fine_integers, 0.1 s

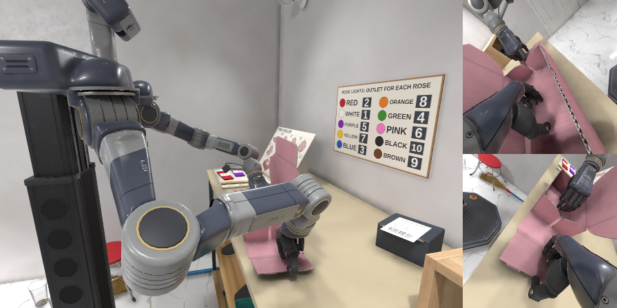R 461 -248 8, -1 -15 -99, 13 98 -16, 32, tips 17 14 108, 16 77 108, 6 44 75, -10 41 66, -21 39 60. L 478 21 18, 9 -1 -100, -4 100 -1, 46, tips 15 -16 124, 21 -76 125, 4 -78 125, -13 -78 121, -27 -80 109. Base. Camera 229 -733 414, 19 96 -21, 98 -20 -2
46123,-24829,839,-1995,-31221,2446,3156,1654,1392,10832,1594,7735,10776,586,4362,7451,-974,4057,6613,-2101,3941,5979,47757,2055,1784,-610,30549,-104,4624,1470,-1552,12434,2126,-7593,12528,380,-7760,12531,-1252,-7789,12127,-2745,-8012,10919,0,0,0

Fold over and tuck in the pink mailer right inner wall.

46087,-23867,1818,-1963,-30848,4876,1656,1797,1906,10552,1583,7721,10771,585,4361,7441,-976,4057,6610,-2168,3947,5934,47750,2300,325,-648,30552,240,4829,1812,-1769,12447,2026,-8693,12628,376,-7771,12532,-1250,-7794,12123,-2768,-8013,10954,-1,-6,-7
